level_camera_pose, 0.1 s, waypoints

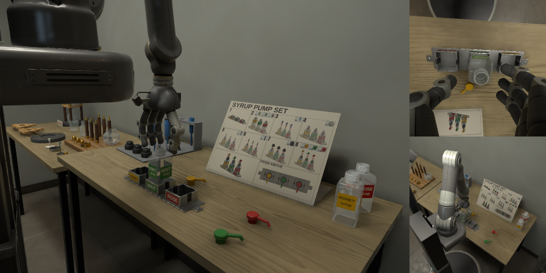R -124 221 823, -2 100 3, -71 -3 71, 81, tips 0 -53 175, 30 51 178, 0 51 178, -30 51 178. Base. Camera 381, 1 23 97, 100 -3 0
R469555456498600503429497571081t500500500i500500500m500500500r500500500 B500500500

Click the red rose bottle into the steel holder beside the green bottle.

R484547449499600502436497577082t500499500
